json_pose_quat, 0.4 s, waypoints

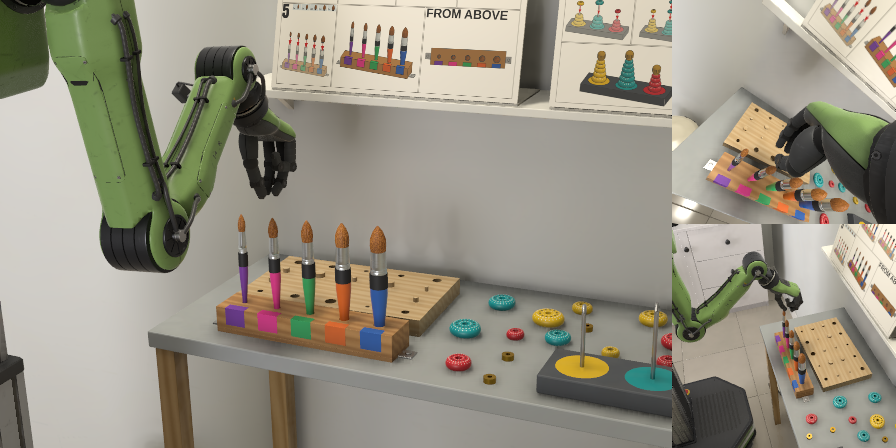R 444 -180 230, -4 -2 -100, 100 -8 -4, 9, tips 16 37 122, 23 61 124, 6 61 124, -10 40 64. Base. Camera -969 -985 707, 85 42 -31, 43 -90 -3
{"arm": {"position": [0.444, -0.180, 0.230], "rotation": [0.005, -0.733, -0.680, 0.021], "gripper": 0.009, "thumb": [0.016, 0.037, 0.122], "index": [0.023, 0.061, 0.124], "middle": [0.006, 0.061, 0.124], "ring": [-0.010, 0.040, 0.064]}, "base": [0.000, 0.000, 0.000]}

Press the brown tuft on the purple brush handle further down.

{"arm": {"position": [0.442, -0.135, 0.205], "rotation": [-0.002, -0.679, -0.734, 0.001], "gripper": 0.019, "thumb": [0.015, 0.030, 0.124], "index": [0.024, 0.064, 0.125], "middle": [0.006, 0.064, 0.125], "ring": [-0.010, 0.040, 0.066]}}
